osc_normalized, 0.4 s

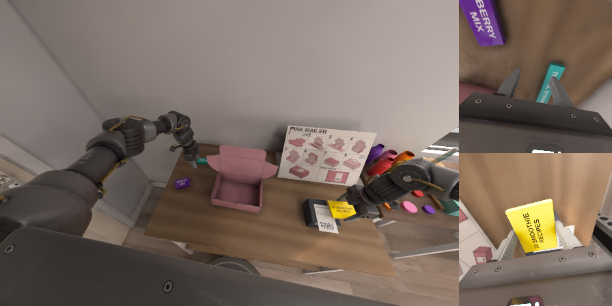R 444 -429 115, 0 12 -99, -100 -7 0, 75. L 617 291 68, 0 -12 -99, 99 11 -1, 59. Base. Camera 127 13 770, 64 11 -76, 17 -99 0

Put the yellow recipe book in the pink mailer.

[0.063, 0.635, 0.002, 0.008, 0.007, -0.028, -0.27, 0.000, 0.000, 0.000, 0.000, 0.000, 0.000, -0.08, 0.000, 0.000, 0.000]
